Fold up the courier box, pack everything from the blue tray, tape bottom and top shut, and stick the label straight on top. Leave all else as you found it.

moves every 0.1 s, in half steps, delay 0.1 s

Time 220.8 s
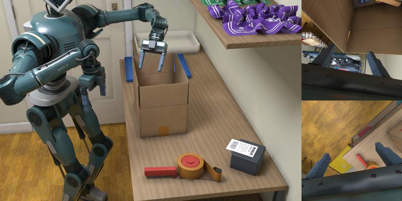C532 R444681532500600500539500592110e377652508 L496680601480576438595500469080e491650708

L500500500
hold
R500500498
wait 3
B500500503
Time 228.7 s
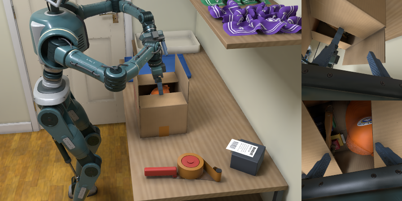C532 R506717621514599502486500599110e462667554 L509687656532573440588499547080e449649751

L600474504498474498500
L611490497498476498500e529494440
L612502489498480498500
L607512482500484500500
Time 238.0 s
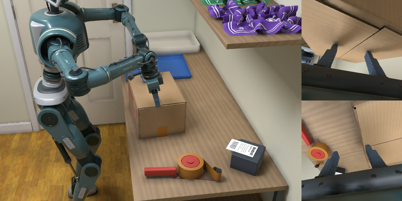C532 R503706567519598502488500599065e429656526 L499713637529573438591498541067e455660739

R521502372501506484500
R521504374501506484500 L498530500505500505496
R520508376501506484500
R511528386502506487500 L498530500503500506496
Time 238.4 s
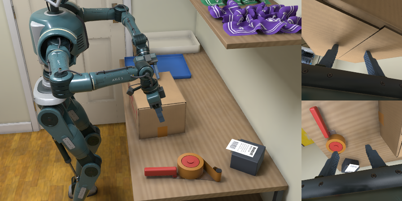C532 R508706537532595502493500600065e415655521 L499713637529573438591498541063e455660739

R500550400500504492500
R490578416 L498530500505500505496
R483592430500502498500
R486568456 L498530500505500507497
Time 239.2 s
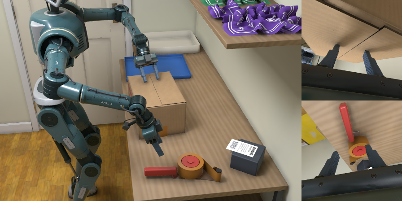C532 R505724514537593502496500600065e412655521 L499713637529573438591499541059e455661739

hold
R518544501
R535586500e553520510
R543606500e571528519
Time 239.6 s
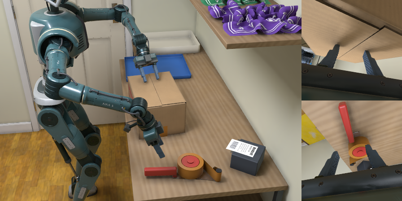C532 R507729514537593502496499600065e414656521 L499713637529573438591498541058e456661739

R540596499e563530523
R532582498
R526566497498502500500
R522556500
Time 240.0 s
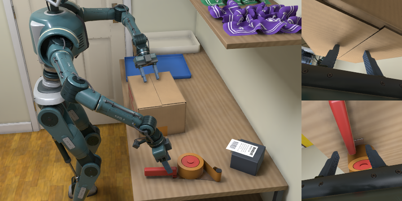C532 R515749514537593502496500600065e429664526 L499713637529573438591498541058e455660739

R518552501
R514534499
R506514499
hold
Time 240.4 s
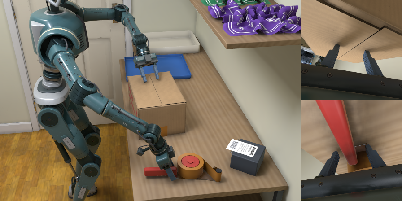C532 R518756514537593501496500600065e434668529 L499713637529573438591499541058e455660739

hold
hold
R502502500500500500460
R502502500500500500460
R502504500500500500460
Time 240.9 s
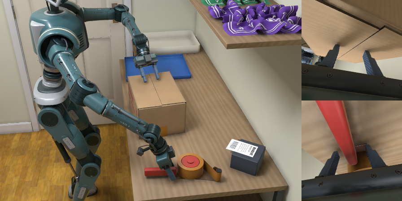C532 R518756514537593501497500600055e434668529 L499713637529573438591498541058e455660739

R502504500500500500460
R502502500500500500460
R502502500500500500463
hold
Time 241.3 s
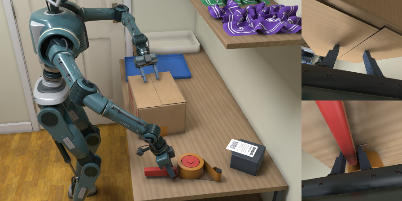C532 R518756514538593501497500600022e433668529 L499713637529573438591498541058e456660739

hold
hold
hold
R502452500498496500500
R502400498494492499500
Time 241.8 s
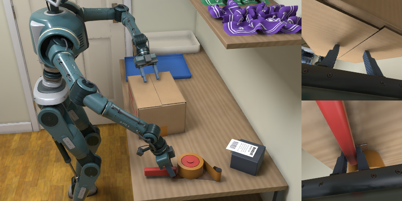C532 R517756514537593501496500600022e433668529 L499713637529573438591499541058e456660739

R506366491480480493500
R506366487468466492500
R510366486461458489500
R510372490459458489500
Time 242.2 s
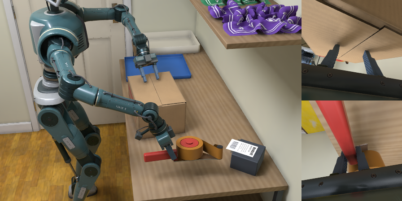C532 R518729512540591492479518596022e425659524 L499713637529573438591499541058e455660739

R511394496455454488500
R512418500453452488500
R513430504451450489500
R516430507451448487500
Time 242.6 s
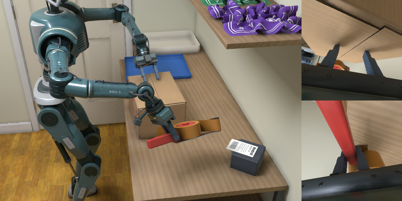C532 R520707511553582477449553568022e416655521 L499713637529573438591499541058e455660739

R516432509451448487500
R516432509451450489500
R515432514451450489500
R513432516451448489500
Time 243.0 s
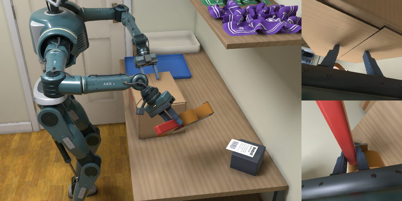C532 R523694513567569473436572528022e411654520 L499713637529573438591499541058e455660739

R510438522451448489500
R508444531451448489500
R505452540451448489500e471504497 Le500510492
R502458544451448489500
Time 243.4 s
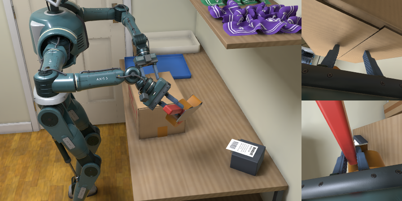C532 R524681519581555479441577476022e406652520 L499713637529573438591499541058e455660739

R501464551451448487500
R498470555451450489500
R497472560451450489500
R493474560451448489500
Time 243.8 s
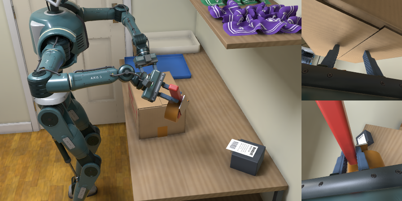C532 R523673531591541495469561427022e399652519 L499713637529573438591499541058e456660739

R492482567449448489500
R490486575449448489500
R489494583450448491500
R488498579451452491500
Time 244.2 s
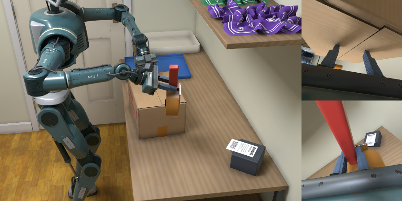C532 R521670544592537514500535406022e397651519 L499713637529573438591499541058e455660739

R493500552470468493500
R497500519489488496500
R502500502498498498500
hold
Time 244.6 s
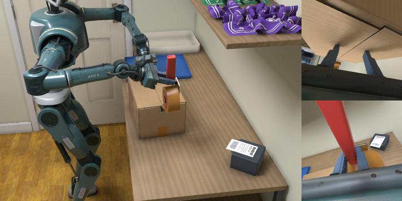C532 R519670553590536524519517403022e397650519 L499713637529573438591498541058e456660739

R502508500
R500546508e500506498
R495586519e506510499
R494594532e510514498
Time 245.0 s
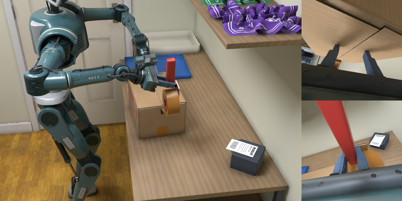C532 R519679555590536524519517403022e398651519 L499713637529573438591498541058e455660739

R491574540e512518500 Le501512494
R491528540
R494488536
R497468527
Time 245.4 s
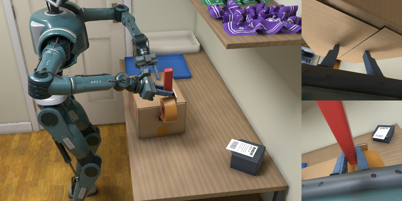C532 R517686563590537523518516403022e399654519 L499713637529573438591498541058e455660739

R497462529
R496458531
R497456527
R505458493
